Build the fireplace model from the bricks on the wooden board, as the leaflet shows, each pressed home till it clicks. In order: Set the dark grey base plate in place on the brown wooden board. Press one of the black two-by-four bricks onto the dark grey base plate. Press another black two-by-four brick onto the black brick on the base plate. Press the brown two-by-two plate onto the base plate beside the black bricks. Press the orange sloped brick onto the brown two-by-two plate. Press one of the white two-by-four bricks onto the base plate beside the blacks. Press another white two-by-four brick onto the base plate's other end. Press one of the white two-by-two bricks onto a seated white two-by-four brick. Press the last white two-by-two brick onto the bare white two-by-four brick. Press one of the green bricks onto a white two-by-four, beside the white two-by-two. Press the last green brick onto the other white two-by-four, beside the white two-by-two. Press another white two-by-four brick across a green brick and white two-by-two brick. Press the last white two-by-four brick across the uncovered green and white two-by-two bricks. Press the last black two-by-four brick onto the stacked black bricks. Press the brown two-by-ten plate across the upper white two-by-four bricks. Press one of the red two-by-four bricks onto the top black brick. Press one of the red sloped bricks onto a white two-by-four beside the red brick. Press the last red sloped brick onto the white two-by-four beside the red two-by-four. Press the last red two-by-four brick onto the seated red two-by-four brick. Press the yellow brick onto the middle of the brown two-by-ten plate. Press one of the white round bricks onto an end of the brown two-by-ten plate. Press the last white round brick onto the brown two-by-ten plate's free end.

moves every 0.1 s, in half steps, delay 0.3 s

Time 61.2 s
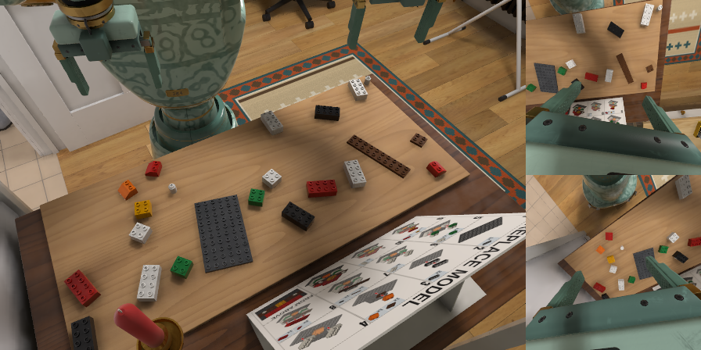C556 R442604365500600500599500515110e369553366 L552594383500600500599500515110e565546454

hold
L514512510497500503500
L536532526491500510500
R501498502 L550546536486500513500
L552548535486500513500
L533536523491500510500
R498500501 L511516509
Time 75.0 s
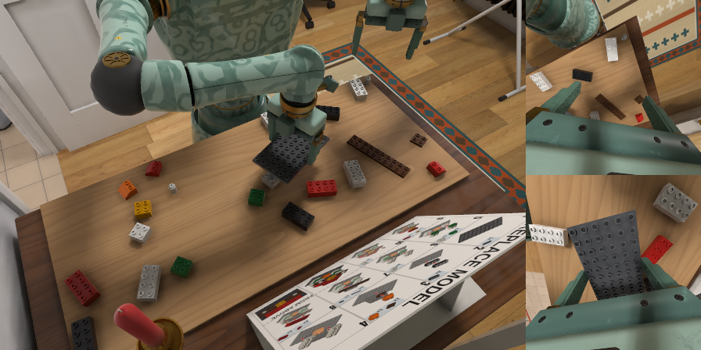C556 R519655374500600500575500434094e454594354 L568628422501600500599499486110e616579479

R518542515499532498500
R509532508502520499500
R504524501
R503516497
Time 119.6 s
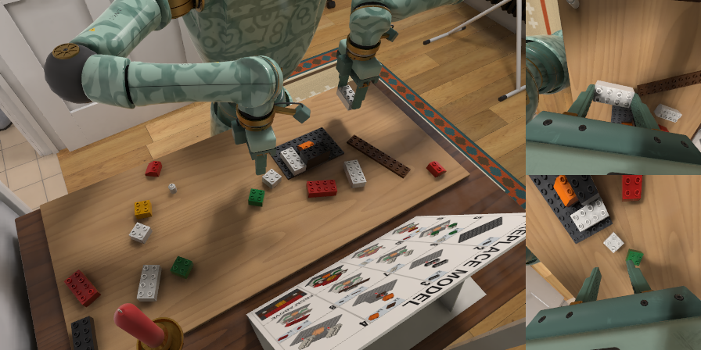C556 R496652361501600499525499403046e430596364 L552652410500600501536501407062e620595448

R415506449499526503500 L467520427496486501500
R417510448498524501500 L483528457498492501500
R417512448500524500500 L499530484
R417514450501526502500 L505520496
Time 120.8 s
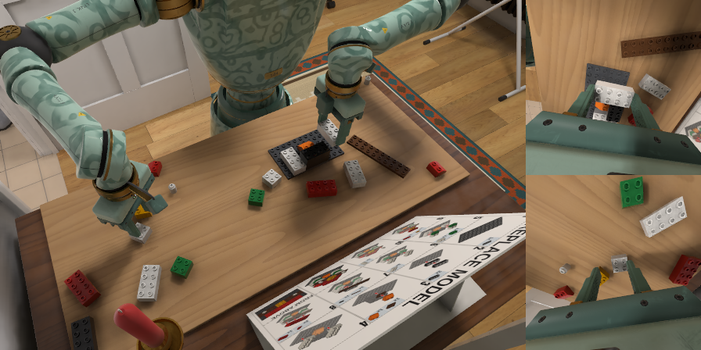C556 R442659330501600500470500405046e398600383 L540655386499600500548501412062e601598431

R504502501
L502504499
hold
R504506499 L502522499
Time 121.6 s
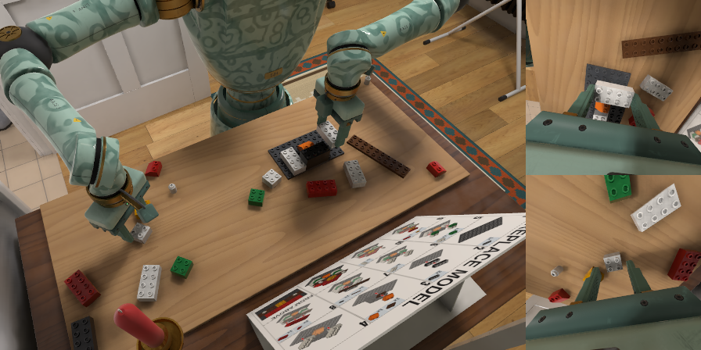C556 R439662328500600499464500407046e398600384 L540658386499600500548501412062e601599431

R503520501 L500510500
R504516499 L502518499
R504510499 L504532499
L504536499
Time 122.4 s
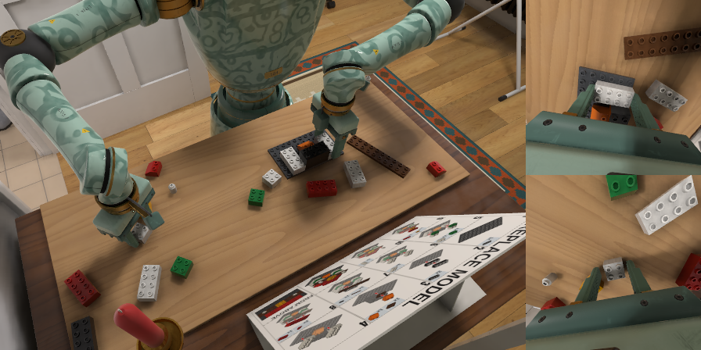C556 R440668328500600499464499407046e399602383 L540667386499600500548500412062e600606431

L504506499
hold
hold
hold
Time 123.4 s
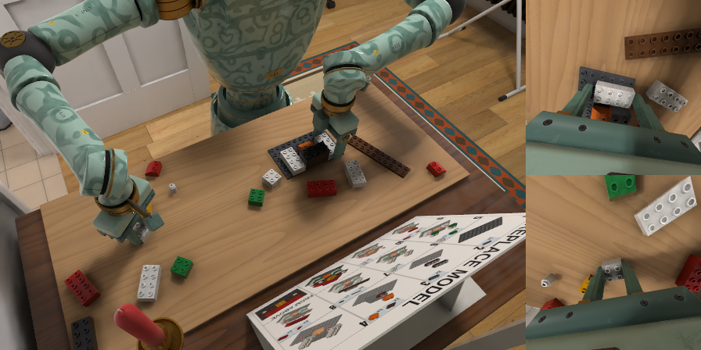C556 R440668327500600499464499407030e399602383 L540667386499600500549501413071e600606431

R548456522500478500500 L513442514500494500500
R571458535503476501500 L529436535500484500500
R586466542503474501500 L543450553502476499500
R591470545500474500500e511486490 L554476566503472501500
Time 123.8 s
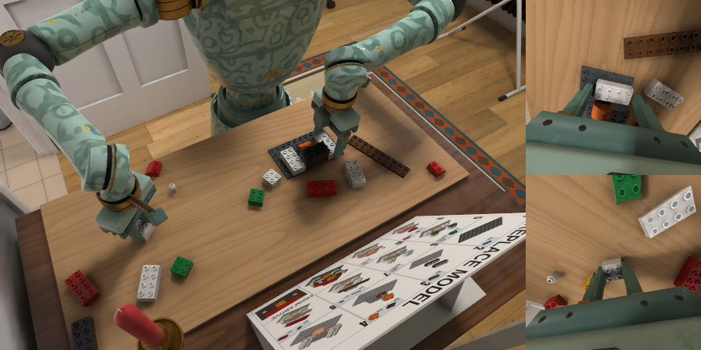C556 R442665329500600499469499405030e398601383 L540663386499600500549501413071e601603431

R591472545502474499500 L552500565501472502500
R591474545502476499500 L543518551500472500500e522492522
R593478544502476499500 L527522531502480499500
R594480546500474500500 L512514511503490501500
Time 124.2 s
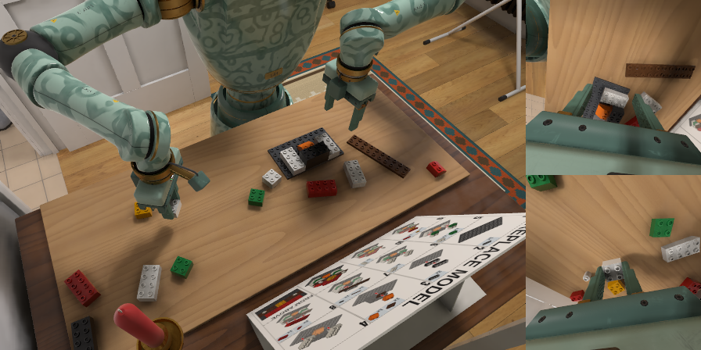C556 R459656338500600499488499401030e403598379 L548652397499600500562500422071e611593439

R594482546500474500500
R593484544502476499500
R594486546502476499500
R594488546502474499500 L504504499
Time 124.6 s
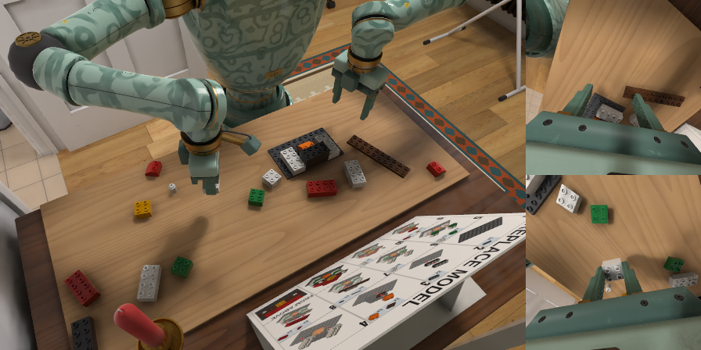C556 R478650348499600499508499400030e415595371 L553654405499600500573501432071e617594445

R594492546500474500500
R596496545499476498500
R591506543501476497500
R581516538502474499500
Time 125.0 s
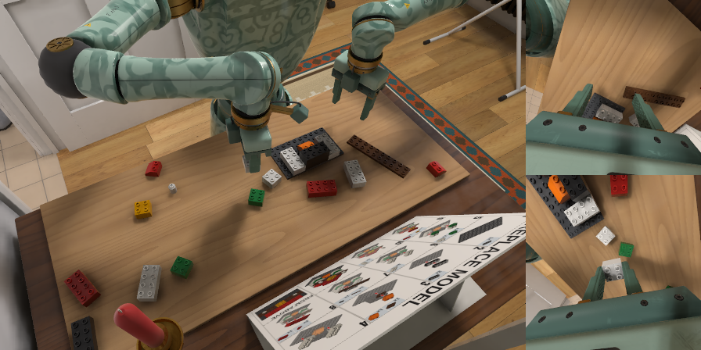C556 R496647358499600499524500403030e432593364 L553654405499600500573501432071e617594445

R558532527500480500500
R529552509
R508548499
R501526497
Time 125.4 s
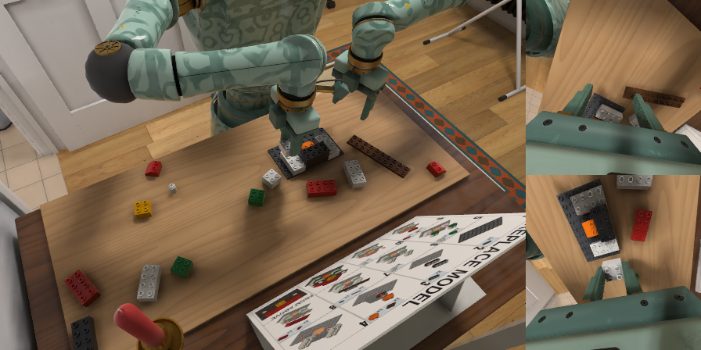C556 R518647369499600499545500411030e451593361 L553655405499600500573501432071e617594445

hold
hold
hold
R503520497
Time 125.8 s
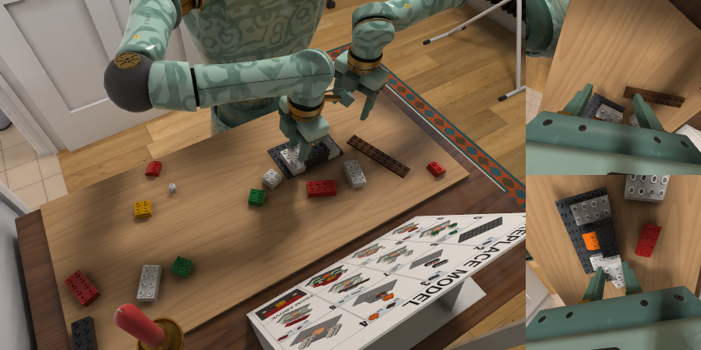C556 R521655370500600499548499412030e454597360 L553655404499600500573501432071e617594445

R503534497
R506528498
R508516499
R506512500
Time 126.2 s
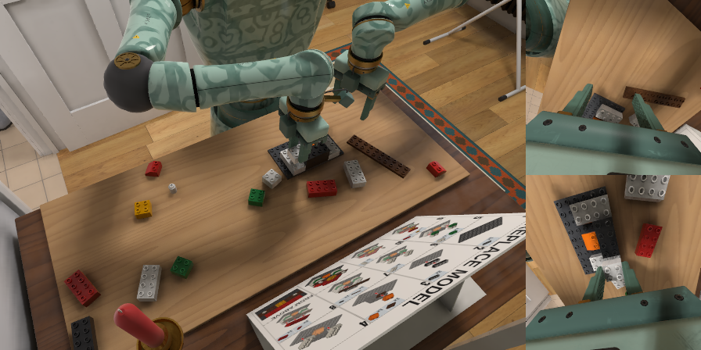C556 R521655370500600499548499412030e454598360 L553655405499600500573501432071e617594445

R504514499
R504520499
R504524499
R502526499
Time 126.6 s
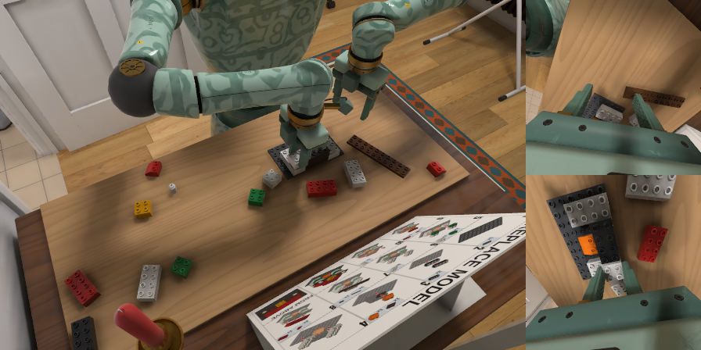C556 R521660370500600499548499412030e455600360 L553655405499600500573501432071e617594445

R502520499
R502514499
R502508499
R504506499
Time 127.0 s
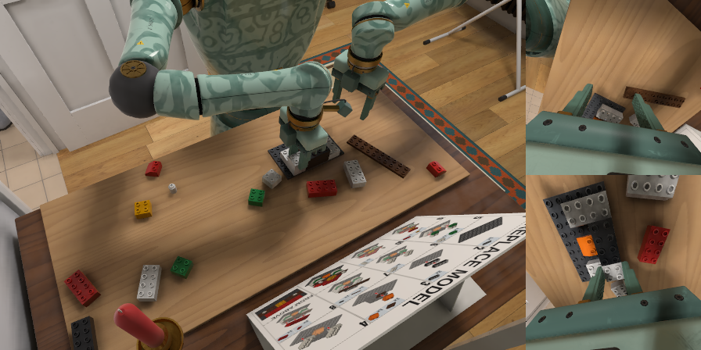C556 R521662370500600499548499412030e455601360 L553654405499600500573501432071e617594445

hold
hold
hold
R502506499502500499510
R502506499502500499509
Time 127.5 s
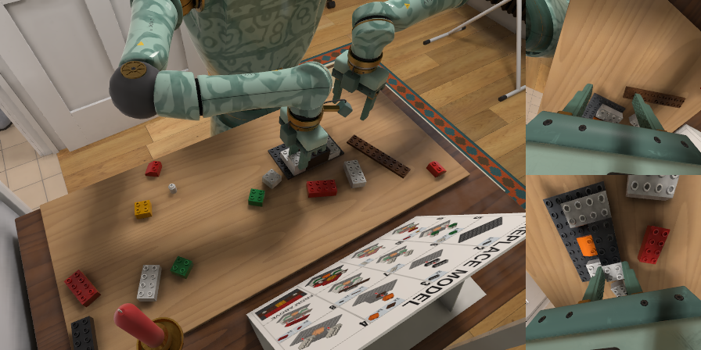C556 R521662370500600499548499412030e455601360 L553655405499600500573501432071e617594445

hold
hold
R503490497
R503470497
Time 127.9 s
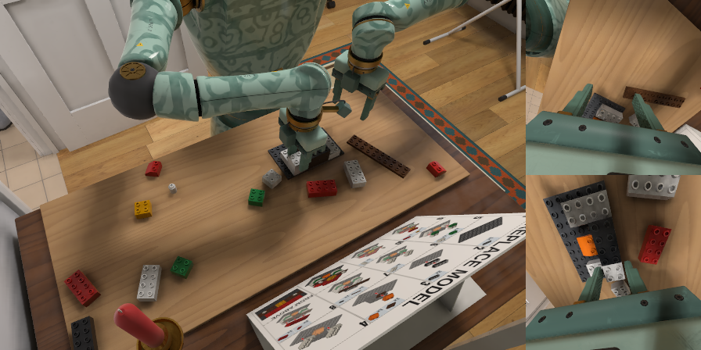C556 R521662371500600499548499412039e454602360 L553655405499600500573501432071e617594445

R499456490501508502500 L497498491500500500475
R488452472501520502500 L489488474
R478464455500530500507 L478486455
R470480443500532500500 L471494440
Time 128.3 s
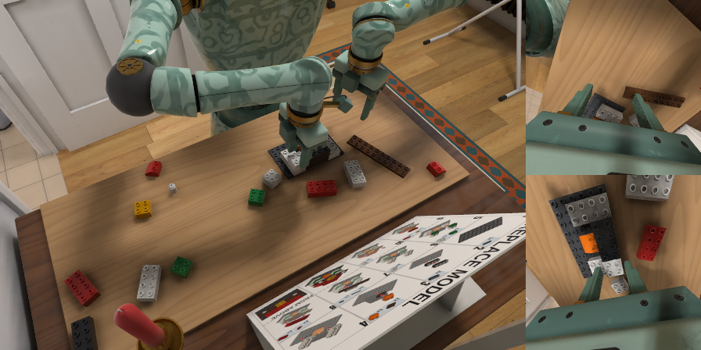C556 R521657370500600499547500412039e454600360 L553654404499600500573501432070e617594445

R468494437500532500500 L467504435
R468502437500532500500 L467514435
R468510437501532502500 L470522443
R468516437501532502500 L479526458
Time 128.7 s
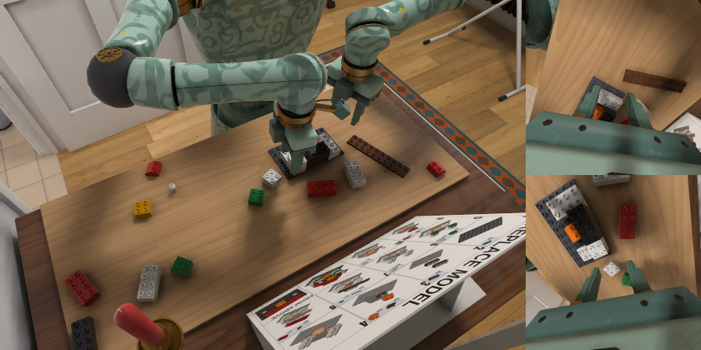C556 R515650360500600500527500404046e448595361 L548652394499600500573501432046e611592439

R468520437498532501500 L489522474
R469522439498532501500
R469526441500532500500
R471530440500532500500
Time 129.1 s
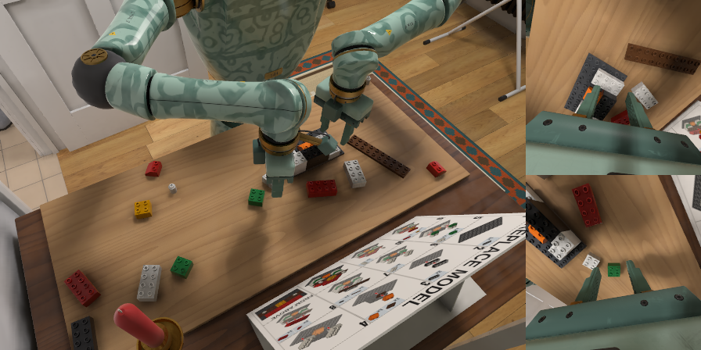C556 R507652346500600500502500400046e442596361 L541656383499600501573501432046e600595431

R474532448498532501500
R481530462498532501500
R490522476498524501500
hold
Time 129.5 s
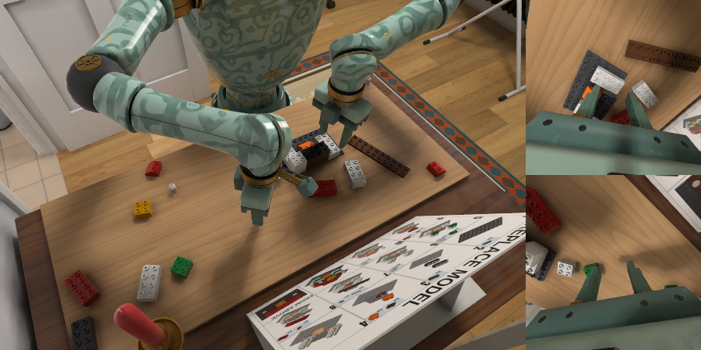C556 R500657334500600500477500403046e438599362 L541656382499600500573501432046e599596430

R503504497500502500500
hold
hold
B500497500
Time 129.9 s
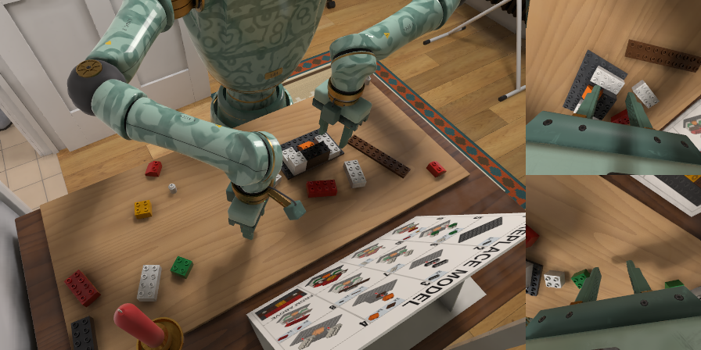C556 R497661330500600500464500407046e437602362 L541656382499600500573501432046e600596430

B500488501
L501504497 B500477501
B500466501
B500457501
B501452502
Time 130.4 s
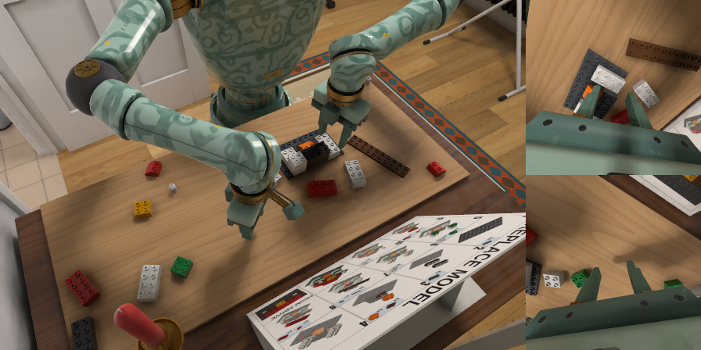C556 R496660329500600499464499407046e436602361 L540656382498600500573501432046e598596430

B501452502
B500454501
B500460501
B501470502
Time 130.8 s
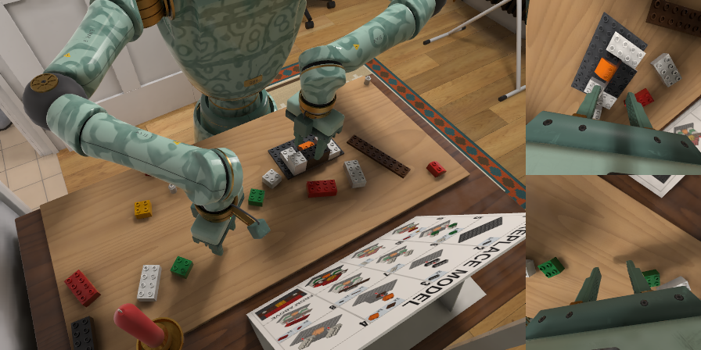C556 R483661321500600500464500407046e421602352 L526656374499600500573501432046e582596421

B500480500
B499491499
hold
hold
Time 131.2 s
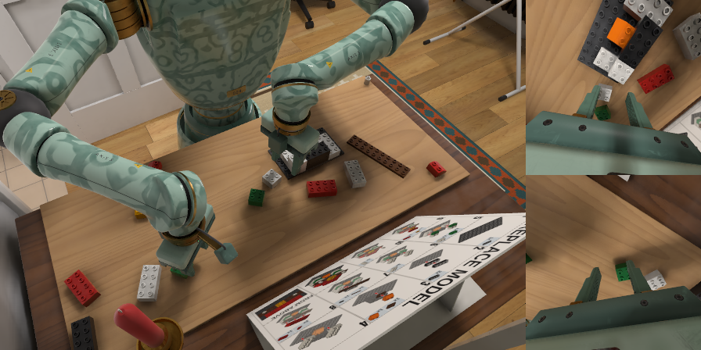C556 R468661310500600500465500406046e403602343 L511657364498600500574502433046e565595411

hold
hold
hold
hold
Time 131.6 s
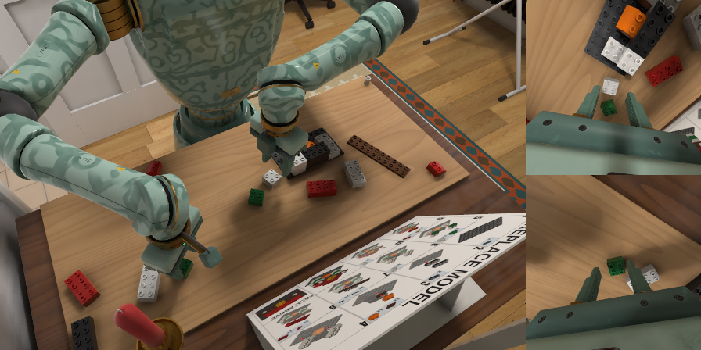C556 R465661310500600500465500406046e400602343 L508657363498600500574501433046e562595410

hold
hold
L494518500500502500500
L489536499500504500500
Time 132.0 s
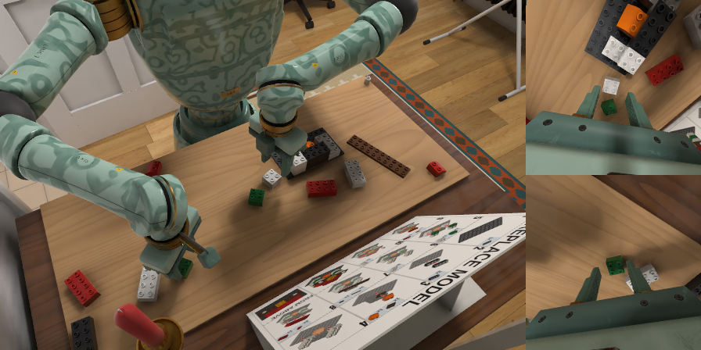C556 R465661310500600500465500406046e400602343 L508657363498600500574501433046e562595410

L492542501
L496540501
L499530503
L499520503
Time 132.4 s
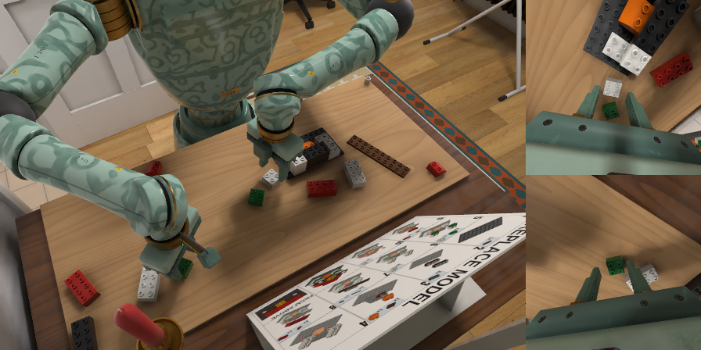C556 R465661310500600500465500406046e400602343 L507662363498600500573501431046e561598409

hold
L500502500
L500500500500500500460
L501498502500500500460
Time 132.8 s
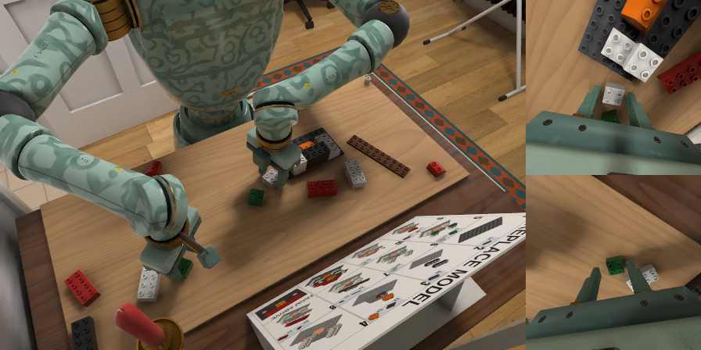C556 R465661310500600500465500406046e400602343 L506668363498600500573501431046e561603409

L501498502500500500469
hold
L498494501
L498472501
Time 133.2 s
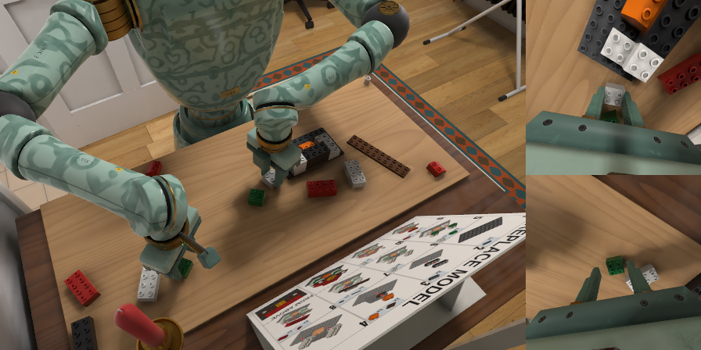C556 R465661310500600500465500406046e400602343 L506668363498600500573501431030e561603409

L503446503500502500500
L516430509500508500500
L530428519500512500500
L551442531502514499500
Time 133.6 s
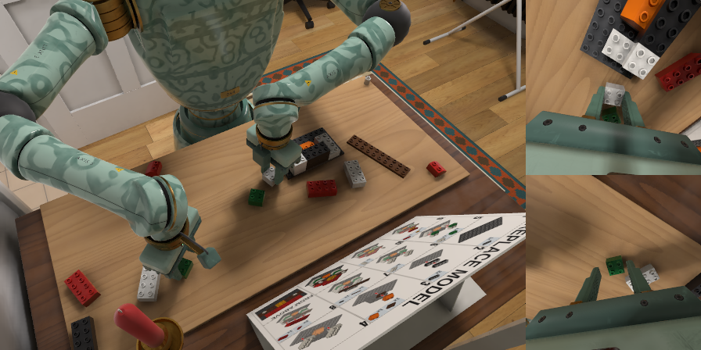C556 R465661309500600500465500406046e400602343 L506664363498600500572501431030e561601409

L568460538502516499500
L576476542502516499500
L577486546502516499500
L578496547502516499500
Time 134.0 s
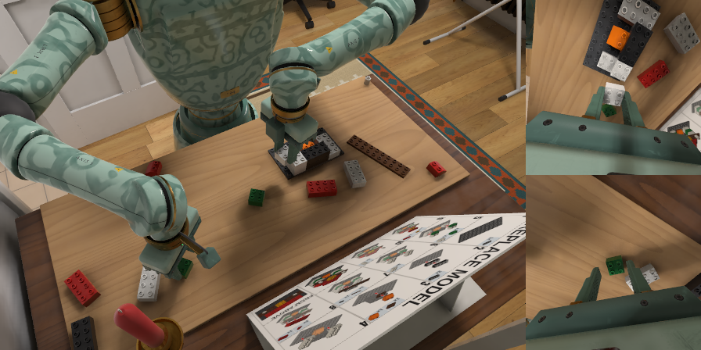C556 R465661310500600500465500406046e400602343 L515651368498600500566501424030e568592414

L578506547502516499500
L569518542502516499500
L558526533502516499500
L534528518
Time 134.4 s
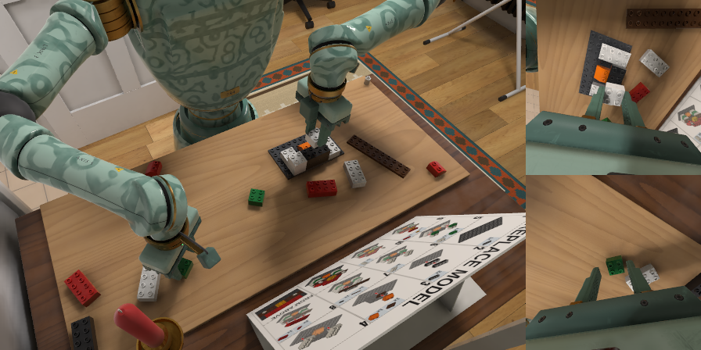C556 R465661310500600500465500406046e400602343 L532648377498600500556501417030e582591426

L511526507
L499516503
hold
hold
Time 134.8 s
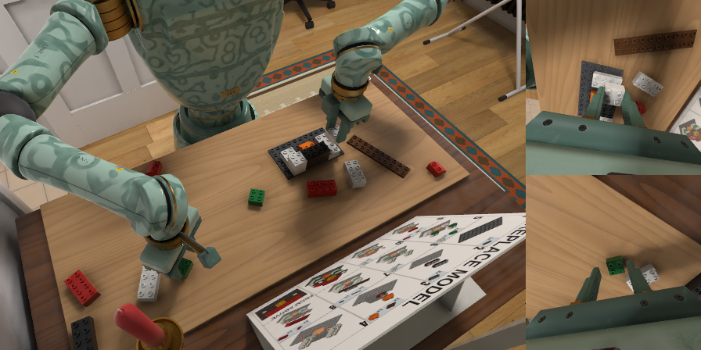C556 R465661310500600500465500406046e400602343 L542654383498600501548502413030e590596436

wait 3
L498496501
L496494501
hold
L499498503
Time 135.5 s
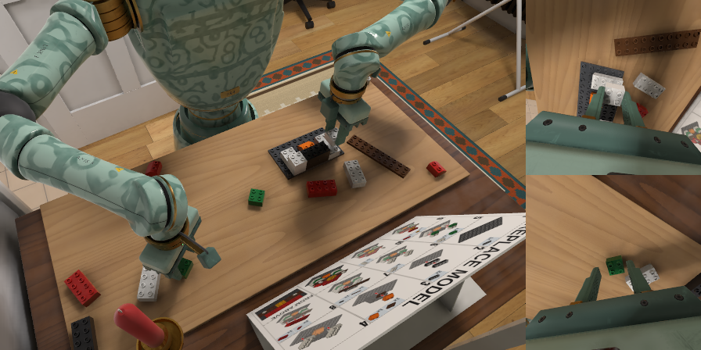C556 R465661310500600500465500406046e400602343 L542655383499600501549502413030e590598436

hold
hold
R492508501 L502518499
R485516501500498500500 L504536499e500534500
R490522501 L501528497
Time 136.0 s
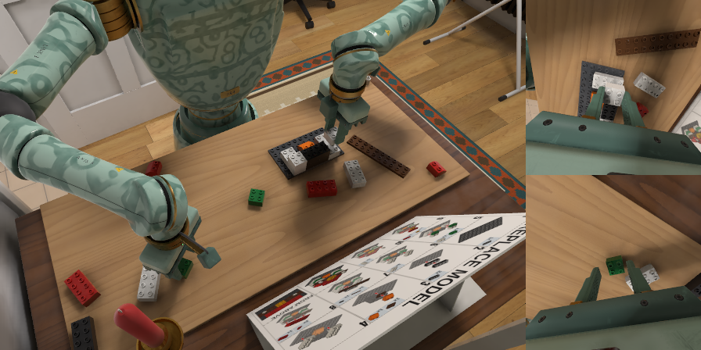C556 R465661310500600500465500406046e400602343 L541655383499600501548501413030e590597436

R496520501 L497512497
R498518501 L496508499
R500516500 L498510501
R501510502 L500516500
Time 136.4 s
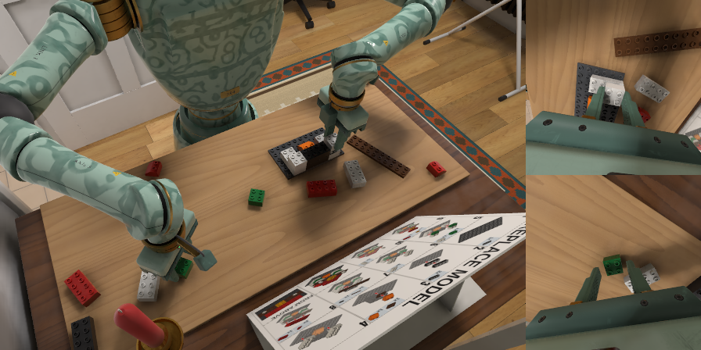C556 R463664309500600500465500406046e399603343 L542660383499600501549502413030e590602436

L501522502
L501524502500500500500
hold
R501500497 L501518502
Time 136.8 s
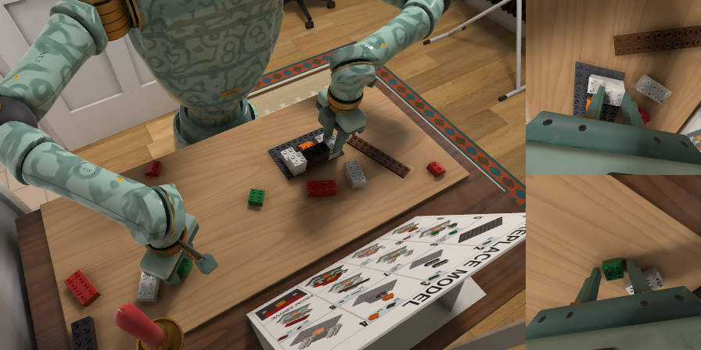C556 R463668310500600500466500406046e399605343 L541661382499600500549501413030e590603436

L501512502
L500502500
hold
hold
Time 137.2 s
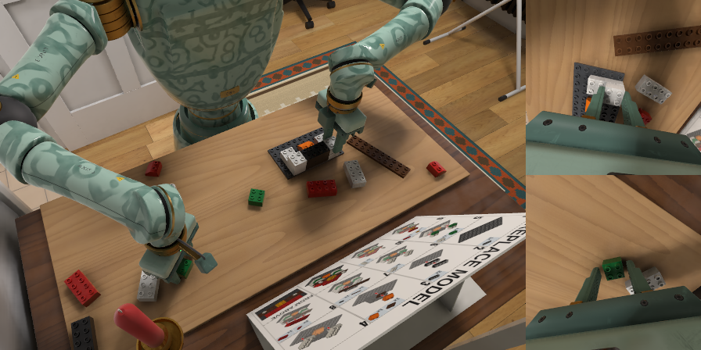C556 R463668310500600500466500406046e399605343 L542662382499600500548501413030e590604436

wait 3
R496498501
R495496504
hold
hold
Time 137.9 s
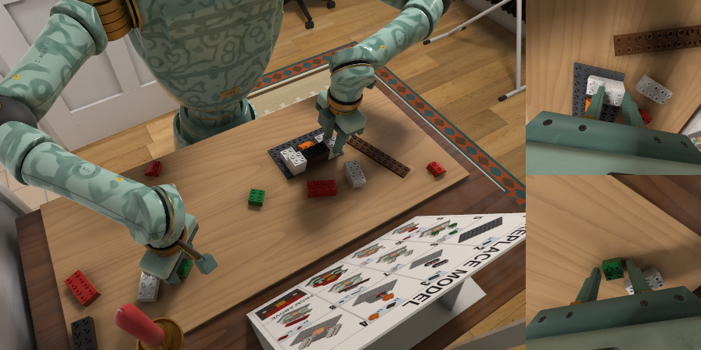C556 R463668310500600500466500406046e399605343 L542662382499600500548501413030e590603436

hold
L500500500
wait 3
R500500500500500500460 L501500502500500500510
R500500500500500500460 L501500502500500500509
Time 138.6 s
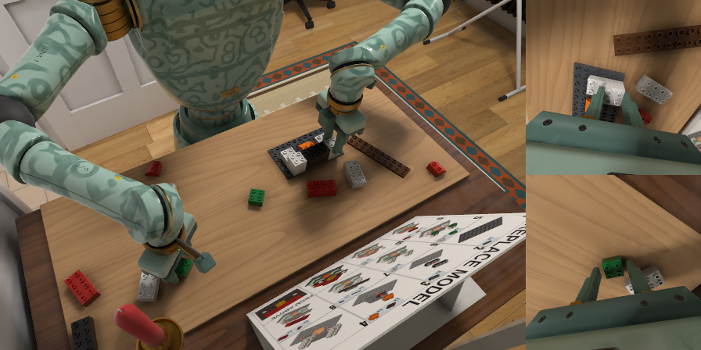C556 R462668310500600500466500406046e398605343 L542662382499600500548501413030e590603436

R500498500500500500462
L498498501
R501492504 L498490501
R509468514 L501468502
R520448527500504500500 L508446499500504500500
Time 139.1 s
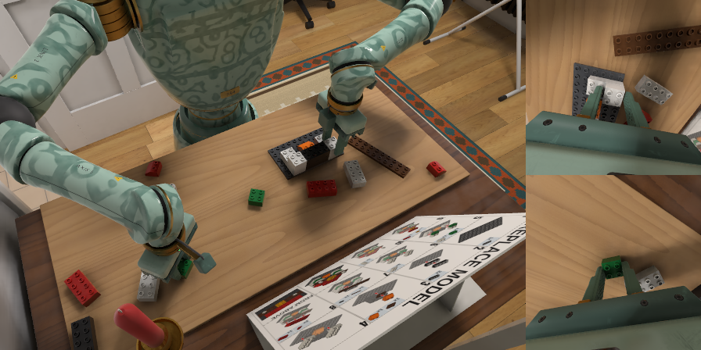C556 R462668310500600500466500406030e398605343 L542662382499600500548501413039e590604436

R536446549500512500500 L530440488500516500500
R550452565500520500500 L554452477500526500500
R556460572500522500500 L570480470500528500500
R559468575500522500500 L572508469500528500500
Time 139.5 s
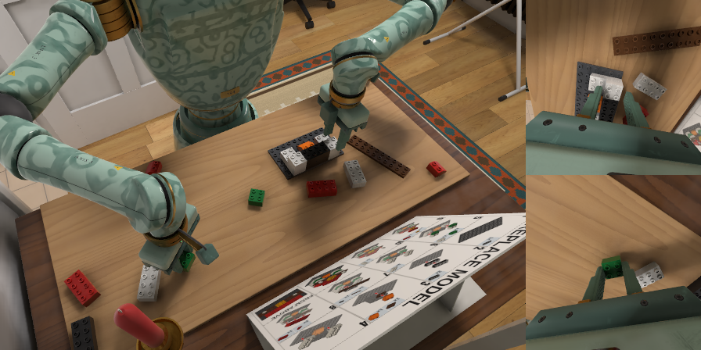C556 R465661313500600500464500407030e399602343 L542656382499600500547501412039e590599436

R560474577502524499500 L555524477500528500500
R561478579502524499500 L537526485499526498500
R561482579500522500500 L517516494499514498500
R561486579500522500500
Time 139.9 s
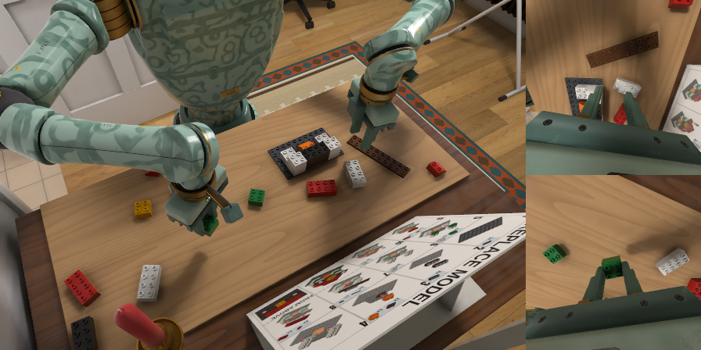C556 R476652328500600499450499413030e405599342 L556651376498600500528501404039e592599438

R561488579500524500500
R561492579502524499500
R561496580502522499500
R563498580500522500500
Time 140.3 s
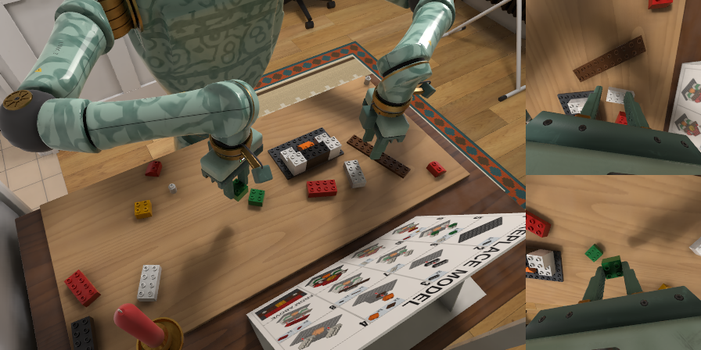C556 R490648345500600499435499424030e418599340 L561654374499600501517501401039e592603439

R563502580500524500500
R560508577500524500500
R553518569499522498500
R540524554501520497500
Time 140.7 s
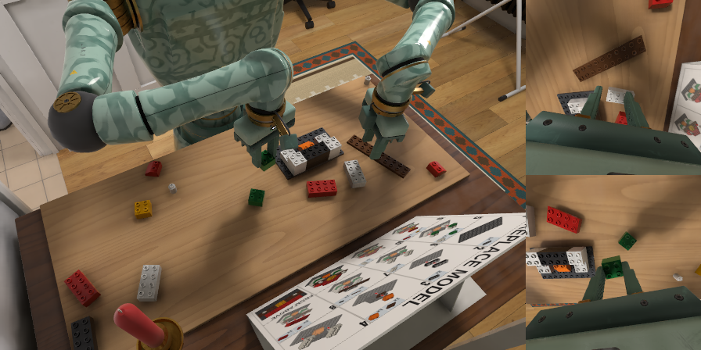C556 R502648361500600499424499435030e435601342 L561655374499600500517501401039e592603439

R520526529
R505524509500502500500
R500512500
hold
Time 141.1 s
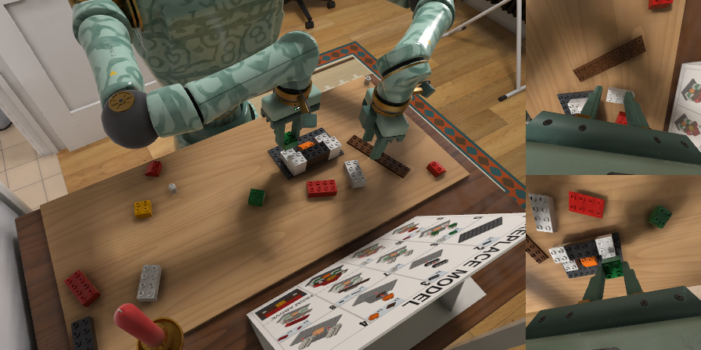C556 R516651378500600500413499451030e451605347 L561655374499600500517501401039e592603439

hold
R499516498e498518501
R499530498
R501524496
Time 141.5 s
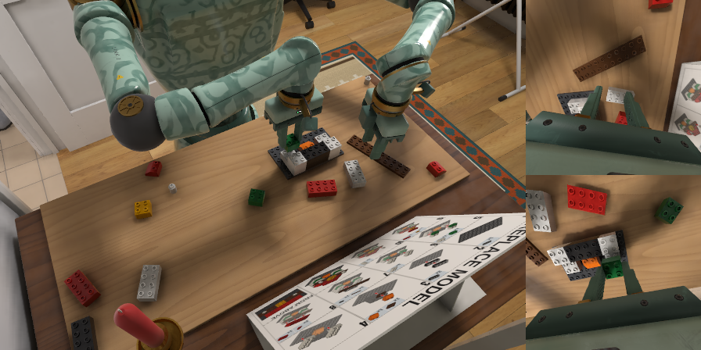C556 R516654378499600500413499452030e452607348 L561655374499600500517500401039e592603439

R501512496
R501508497
R500510500
R501516502 L500500500
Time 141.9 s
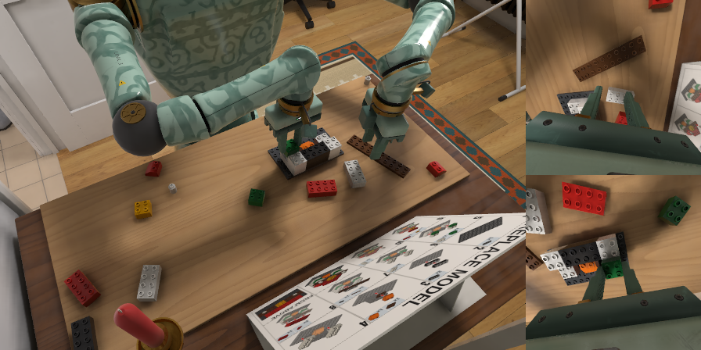C556 R517659378499600500413499451030e451611348 L561655374499600500517501401039e592603439

R498522501
R498518501
hold
R500508500
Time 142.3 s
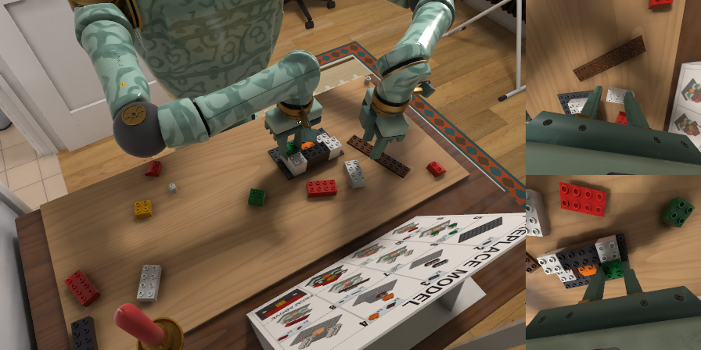C556 R517661377500600499413499451030e451612348 L561654374499600500517500401039e592603439

R500502500
hold
hold
R500498500
